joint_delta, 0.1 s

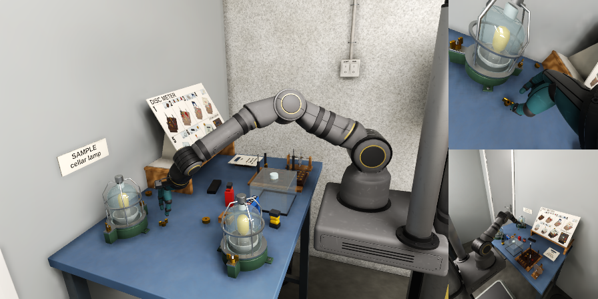R joints -12 53 29 70 -70 52 105, 618 233 55, 11 17 -98, 83 -56 0, 16, tips 13 19 105, 13 59 105, 5 37 62. Torso joints 537. Base. Camera 89 897 532, 40 -85 -33, -91 -40 -6

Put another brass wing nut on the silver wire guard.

R516506501518483448467501t500500500i500500500m500500500
